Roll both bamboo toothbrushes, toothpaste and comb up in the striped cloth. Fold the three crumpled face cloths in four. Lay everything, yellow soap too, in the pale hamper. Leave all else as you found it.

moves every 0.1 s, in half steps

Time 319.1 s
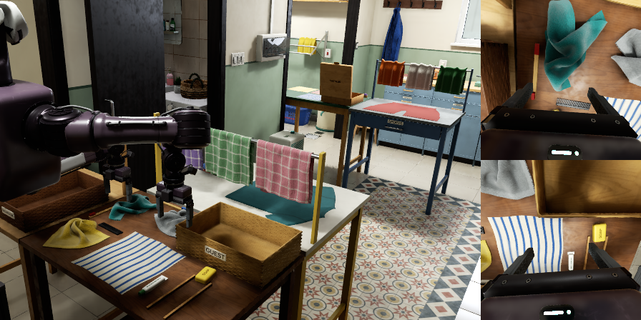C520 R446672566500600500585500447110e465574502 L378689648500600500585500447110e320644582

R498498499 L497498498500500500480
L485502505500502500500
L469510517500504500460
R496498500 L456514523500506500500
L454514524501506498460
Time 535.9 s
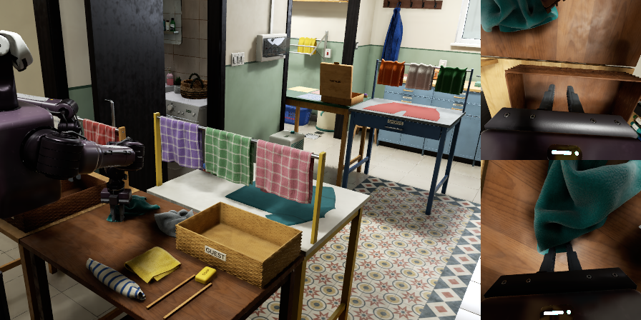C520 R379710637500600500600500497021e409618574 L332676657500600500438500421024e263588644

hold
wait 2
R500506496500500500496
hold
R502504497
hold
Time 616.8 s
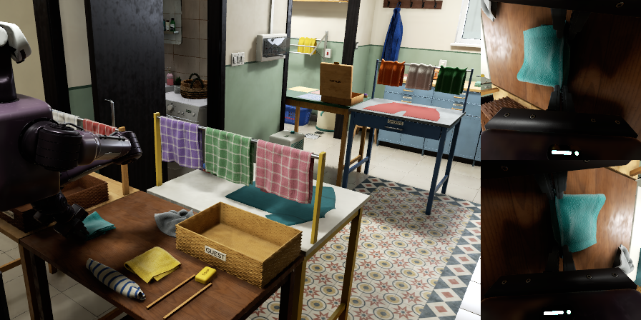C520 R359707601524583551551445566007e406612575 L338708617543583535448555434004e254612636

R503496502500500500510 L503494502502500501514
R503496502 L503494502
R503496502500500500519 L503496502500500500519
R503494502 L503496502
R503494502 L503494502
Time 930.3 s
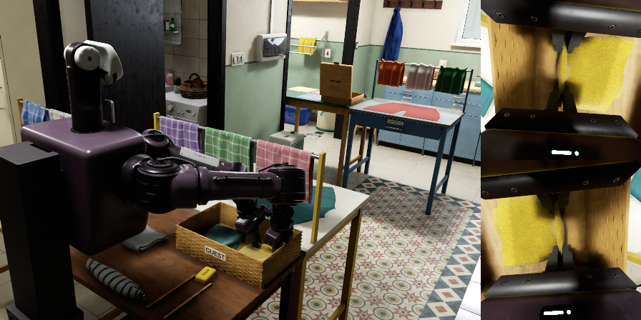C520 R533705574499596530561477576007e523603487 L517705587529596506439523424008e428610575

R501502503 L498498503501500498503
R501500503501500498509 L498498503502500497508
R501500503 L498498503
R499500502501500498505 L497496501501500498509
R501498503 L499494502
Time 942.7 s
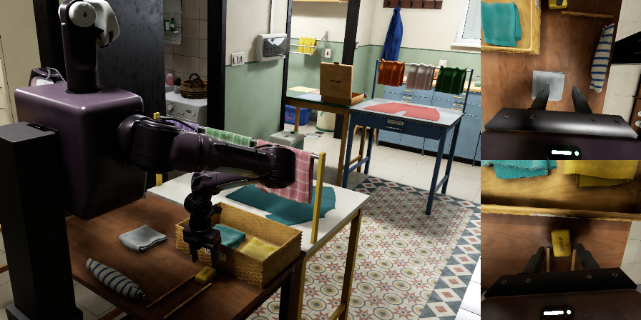C520 R473697544509599510587497452064e518595494 L412661581515598488438500421044e335569608

R500510500
R500508500
R500508500
R499510497
R499510497
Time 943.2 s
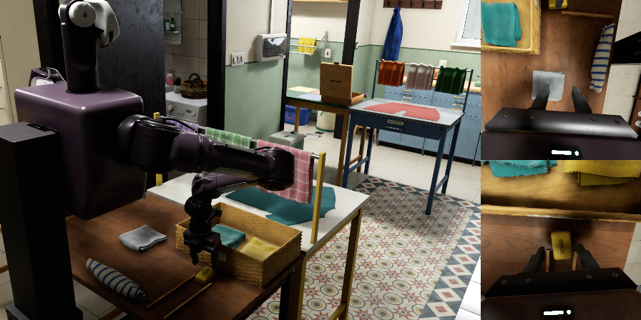C520 R473700544509599511587497452064e518596495 L412661581515598488438500421044e335569608

R499510497
R501510498
R500510500
R500510500
R501510498
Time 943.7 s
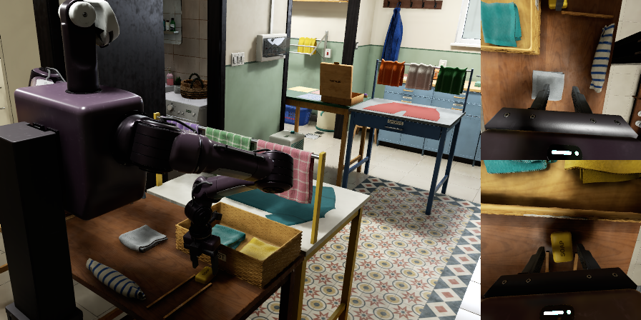C520 R473704544509599510587497452064e517598495 L412661581515598488438500421044e335569608

R501510498
R500510500e499500506
R500510500
R500510500
R501510498
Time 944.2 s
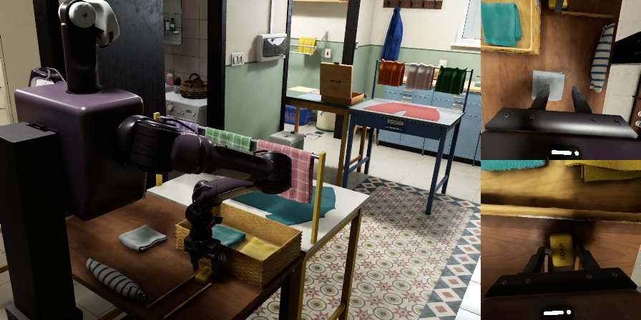C520 R473706545509599510587497452064e517599496 L412661581515598488438500421044e335569608

R501510498
R501510498
R501508498
hold
hold
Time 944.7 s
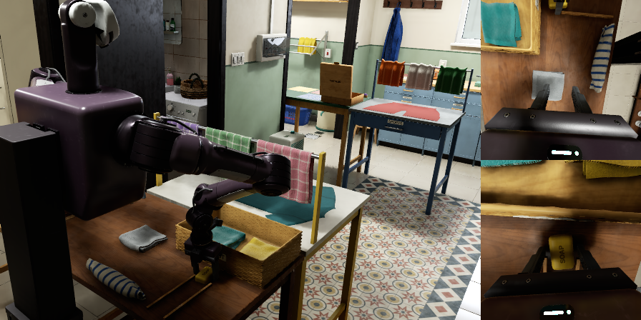C520 R474709545509599510587497452064e516600496 L412661581515598488438500421044e335569608

R500498500502500501497
hold
hold
R499500497500500500497
hold
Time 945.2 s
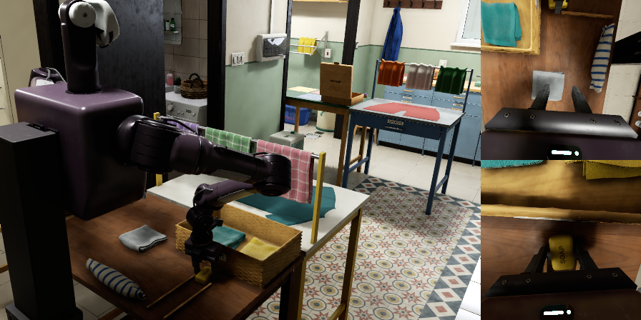C520 R474709545509599511587498452058e516600495 L412661581515598488438500421044e335569608

R499498497500500500497
hold
R499498497500500500497
hold
R498500499500500500497
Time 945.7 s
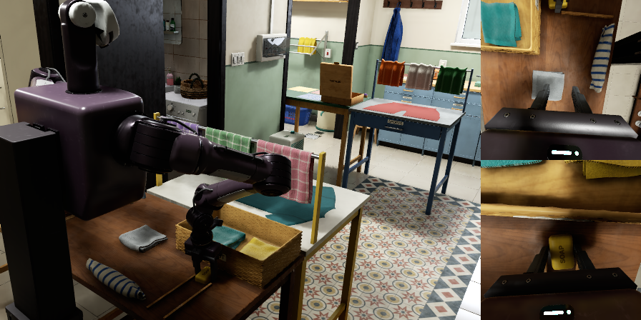C520 R474709545509599511587498452052e516600495 L412661581515598488438500421044e335569608

hold
R501498498500500500497
hold
R501500498500500500497
R499500497
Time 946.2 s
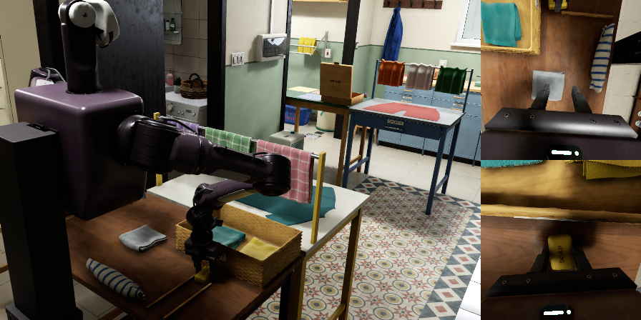C520 R474709545509599511587498452045e516600496 L412661581515598488438500421044e335569608

R499500497500500500497
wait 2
R498488496
R498474496
R498468496
R497470494500498500500
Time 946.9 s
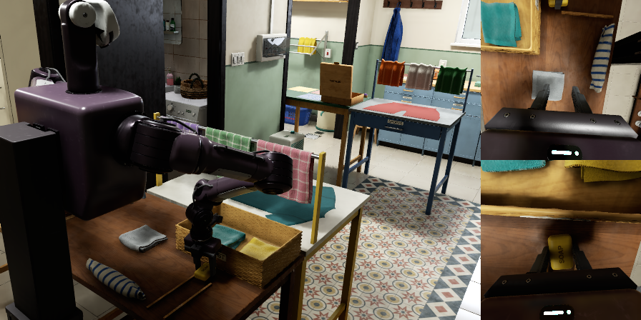C520 R473705544509599511588498452045e517598495 L412661581515598488438500421044e335569608

R497470494e506480501
R498468496
R502460497501500498500
R502452497
R503450495
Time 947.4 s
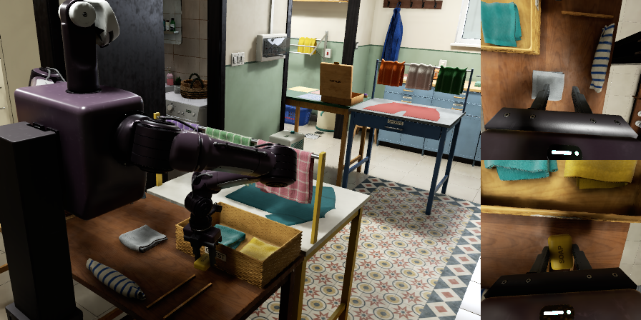C520 R473695544509599511588497452045e519593494 L412661581515598488438500421044e335569608

R505450496
R505450496
R504450498e508470498
R503450495e506472497
R502454497e506474497
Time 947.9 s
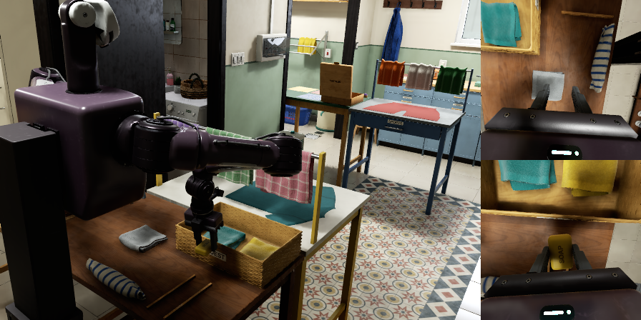C520 R474681543509599511588497452045e521586492 L412661581515598488438500421044e335569608

R501472498
hold
R499498497
hold
R503498499
R519498511500502500500
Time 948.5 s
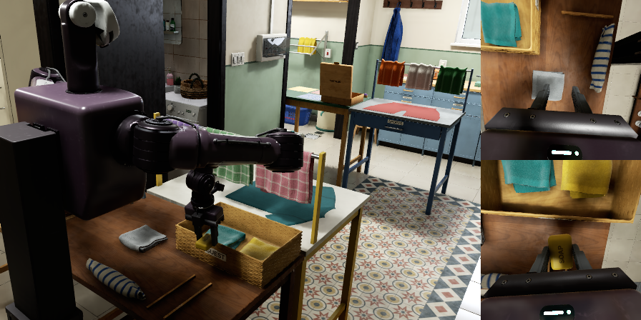C520 R475677543509599511588497452045e522584492 L412661581515598488438500421044e335569608

R536496526
R545496531502504501500
R545496531502504501500
R545496531500504500500
R545496531500504500500 L499498497
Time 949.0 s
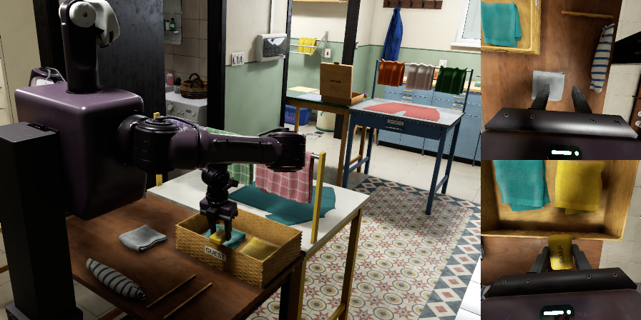C520 R486677552509599511586498449045e523583490 L413661581515598488438500421044e335569608

R543496530502504501500e501488503
R545496531502504501500
R545494531
R543496530500504500500
R541502529500506500500
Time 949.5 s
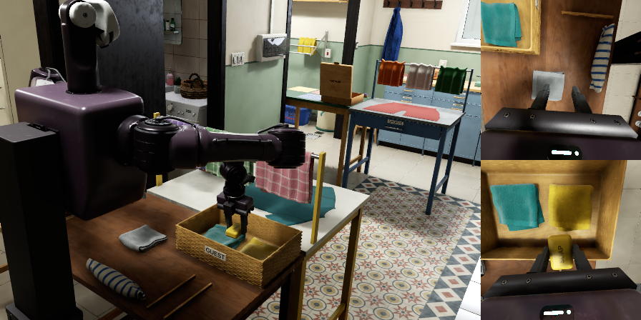C520 R499676561508599511584499446045e522581491 L413661581515598488438500421044e335569608

R539510528502506501500
R539512528502506501500
R540512526502506501500
R539512525503506499500
R539512525501508498500
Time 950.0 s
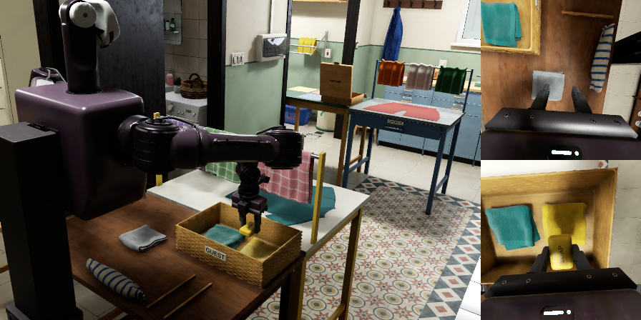C520 R510680569508599511581500442045e521583494 L413661581515598488438500421044e335569608

R539512525500508500500e488500528
R537514524502506501500
R526526520
R514540508
R507546504
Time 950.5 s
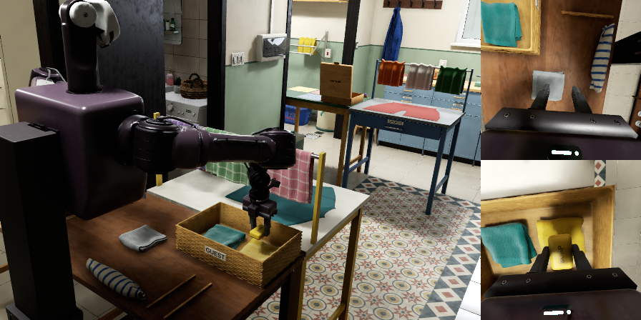C520 R518686575508599511579501438045e518586500 L413661581515598488438500421044e335569608

R507546504
R506546506
R506542506
R503524502
hold
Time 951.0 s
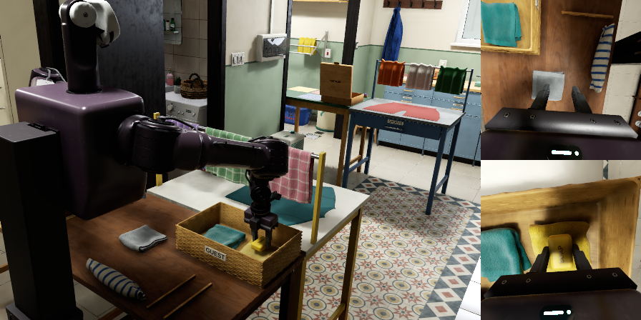C520 R520698577508599511579500438045e515592504 L413661581515598488438500421044e335569608

R499498497
hold
hold
R499502497
R499508497
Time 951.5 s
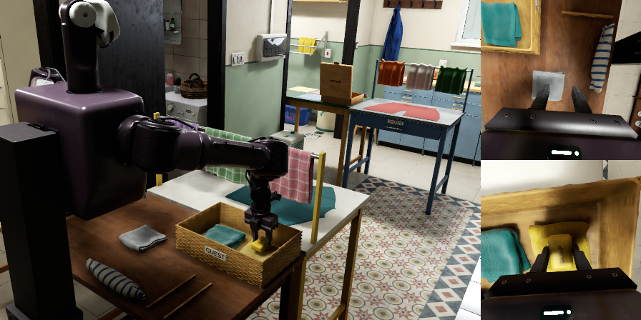C520 R520699577508599511579500438045e515593504 L413661581515598488438500421044e334569608

R499510497
R499510497
R499508497498502499500
R499508497
R501508498500500500500
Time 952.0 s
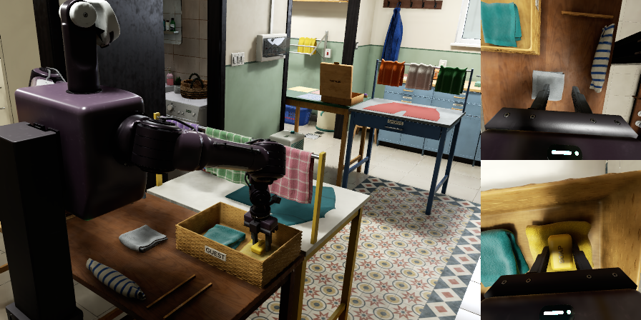C520 R520702577509599510578500437045e513595505 L413661581515598488438500421044e335569608

R501510498
R499510497
R499510497
R499512497
hold
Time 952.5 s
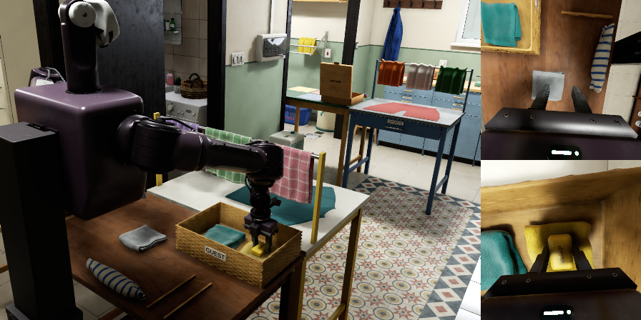C520 R520704577509599511578500438045e512596506 L412661581515598488438500421044e335569608

R499496497
hold
hold
hold
hold
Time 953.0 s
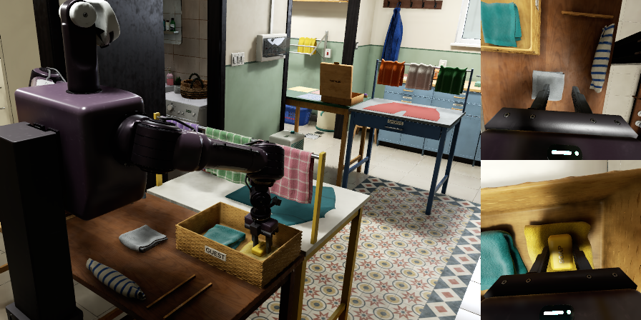C520 R521704577509599511578500438044e513596506 L413661581515598488438500421044e335569608

hold
R499498497
hold
hold
hold
R499498497
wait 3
R497502498
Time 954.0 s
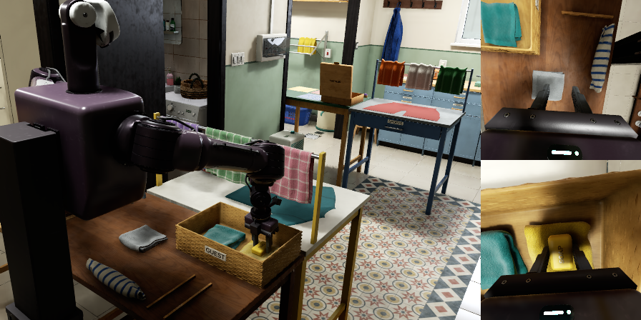C520 R521703577509599511578500438044e513595506 L413661581515598488438500421044e335569608

R497504498500500500515
hold
R498502496502500501500
hold
hold
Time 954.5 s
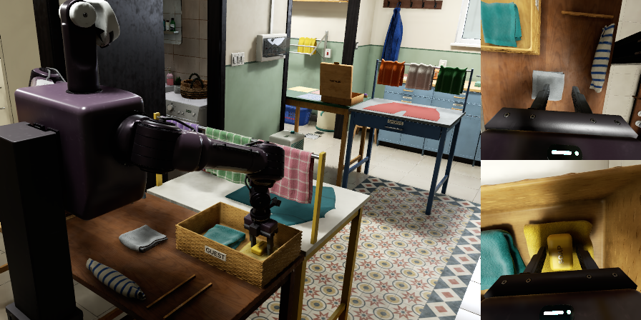C520 R520704577508599511578500438060e513596505 L413661581515598488438500421044e335569608

hold
hold
hold
hold
R498472496
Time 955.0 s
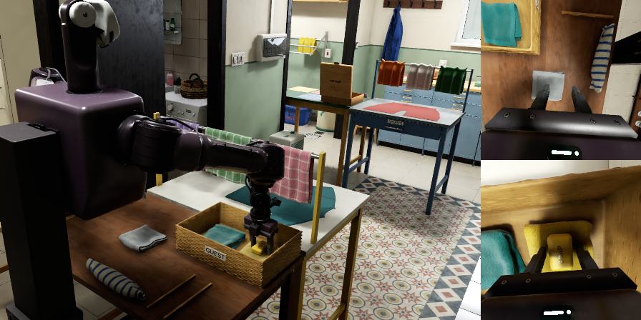C520 R520704577508599511578500438059e513596505 L413661581515598488438500421044e334569608

R497446494
R496436491
R494438490
R495438493
R497440494e509468496
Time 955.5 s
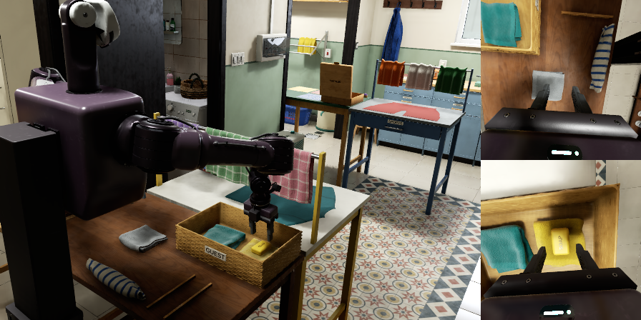C520 R519688575509599511578500438059e518588500 L413661581515598488438500421044e334569608

R495440493
R491442492498498499500
R471458495498486499500 L498502499
R448478498501474498497 L495504501
R438486499501468498500 L492504502
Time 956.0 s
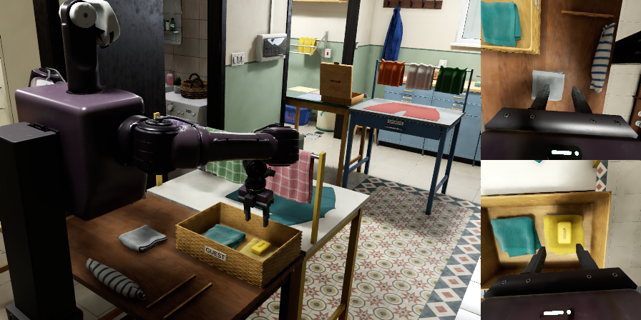C520 R513676575508599512584500446059e520582498 L412662581515598488438500421044e334569607

R437486498501468498500 L492504502
R437486498501468498500 L494504503
R438486499502468497500e496490511 L494502503
R440486500504468498500e494490515 L492502502
R438486499501468498500e492490518 L492504502
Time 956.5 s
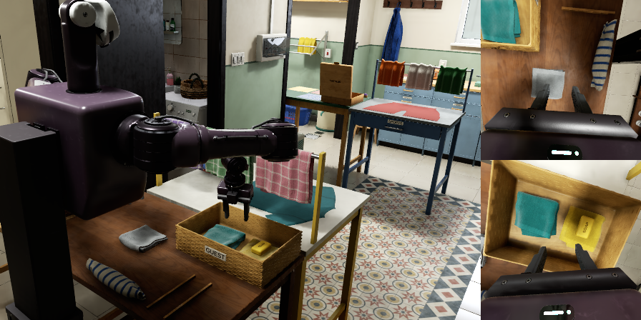C520 R496672575506598516597498475056e519579500 L410663583515598488438500421044e332570606

R437488498501468498500e491494520 L493504500
R438486499501468498497e491494520 L495504501
R438486499501468498500e490492522 L495504501
R438486499501470498500 L494504503
R438488496501470498500 L492504502
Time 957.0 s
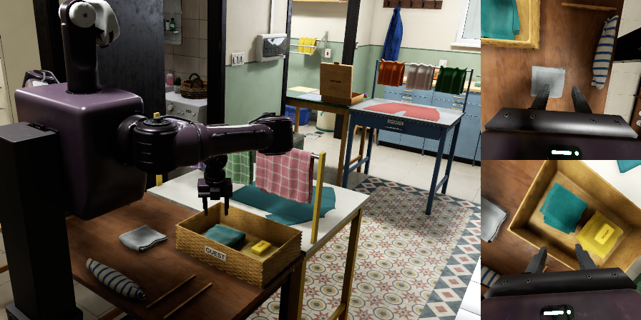C520 R478669575503598518600496505053e516577505 L408664584515598488438500421044e330571606

R438488499503468499500 L492504502
R433496500503468499497 L491510504
R428508500501470498500 L487516506504500498500
R428514500501470498500 L484518507
R427514502501470498497 L483520509504500498500
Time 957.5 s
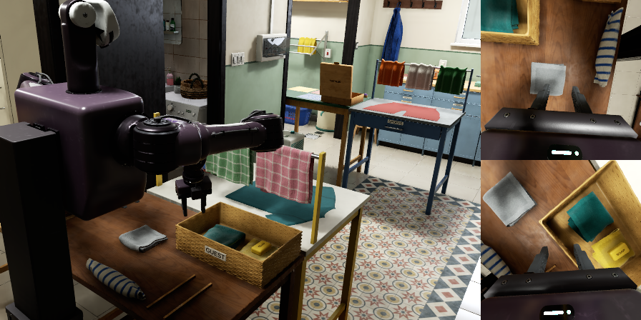C520 R459669576499598520594494534050e511578514 L405668586516598489438502421044e326572603

R426514501501470498500e464508542 L486520508505500496500
R427514502502470497500e461506542 L486518508
R428514500504470498500e462508538 L486518508504500498500
R427514499503470499500e457508538 L484520507505500499500
R428512500501470498500 L484518507504500498500
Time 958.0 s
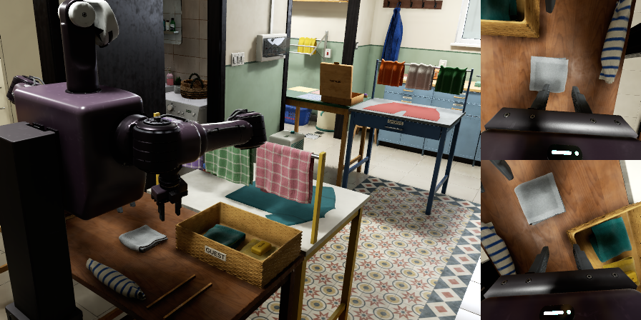C520 R439674577495598521580491560047e500580525 L401674589519598493438506422044e321574600

R428512500501470498496 L484518507504502498500
R426514501501470498500 L486518508505500496500
R429516503503472499500 L486522508505500496500
R442530504503484499500 L490532506e494514494
R455548506500494500500 L495542501e511518504
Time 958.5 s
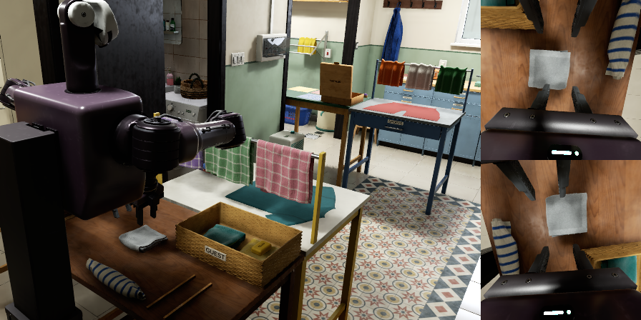C520 R419679578492598520562489578043e487584534 L397681592522598496438511422044e317577597

R461554507 L497548501
R465550508 L498544499
R477530503 L499526497
hold
L499498497
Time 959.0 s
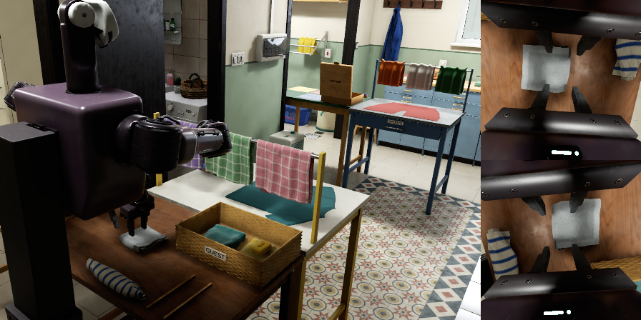C520 R412690580492598519562490578043e479591536 L396690592522598496438510422044e320580599

hold
hold
hold
L501498498
R502498497 L504498498
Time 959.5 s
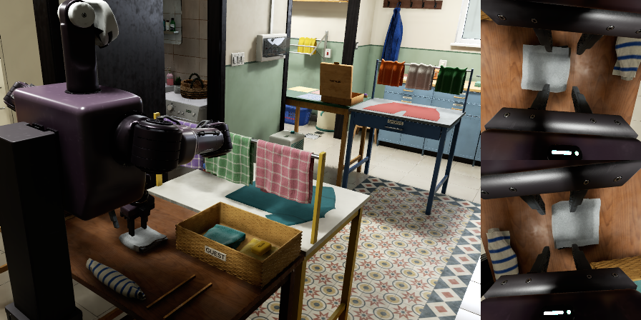C520 R412690580492598519562490578043e479591536 L396690592522598496438510422044e319580599

hold
hold
hold
R501514498e492502502 L499514497
R501530498503500499500 L501528498502500501500
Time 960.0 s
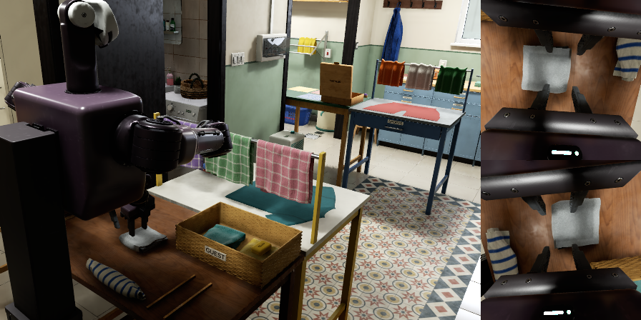C520 R412691580492598519562490578043e478591536 L397691592522598496438511422044e320580600

R501536498 L503534499e516520509
R501534498 L503532499503500499497
R503532499503502499500e495530493 L502532497503500499497
R501532498e497536489 L503530499
R502524497e495528493 L502524497
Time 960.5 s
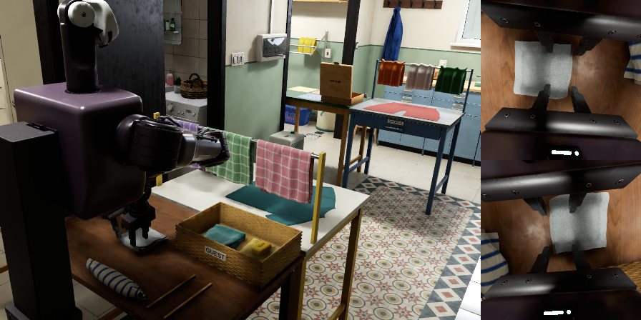C520 R413701580492597521562488577043e477598535 L397701593521598497438512422041e325584602

R502516497 L503516499
R501512498 L501512498
R501512498 L501510498
R501512498 L501510498
R501512498e497518494 L501512498
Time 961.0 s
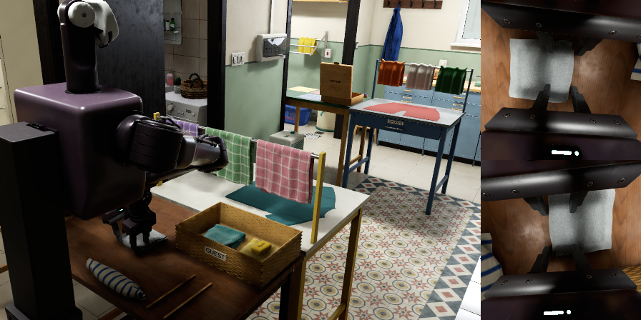C520 R413705580492597522562488577043e476601534 L398704593522598498438512422041e327586603

R501510498e498522492 L501512498
R501510498e498518492 L501510498
R501506498e499512495 L501506498
hold
hold
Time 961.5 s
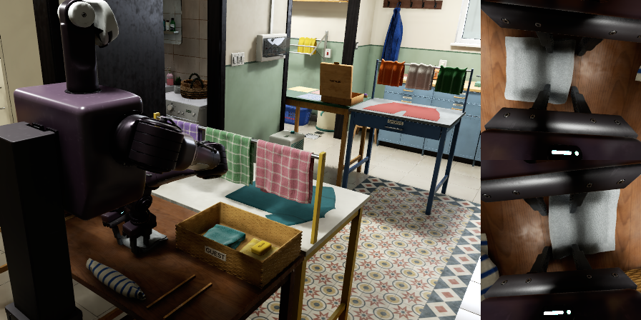C520 R413708581492597522562488577043e476605532 L398707593522598497438512422041e329587604

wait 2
R501500498
R501502498 L499500497
hold
R499500497
R499500497 L501502498
